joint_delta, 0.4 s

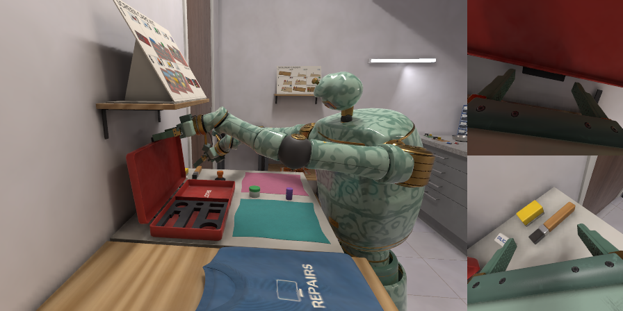R joints 91 67 -73 118 77 -126 -43, 588 -448 83, 49 -62 -62, -77 -63 1, 110. L joints 114 -10 -78 53 45 -59 75, 775 -147 276, 91 -34 -25, 35 94 0, 102. Torso joints 153. Base. Camera 770 781 427, -25 -94 -24, -97 26 1

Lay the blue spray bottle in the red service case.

L502452495393496571446500 B500500500
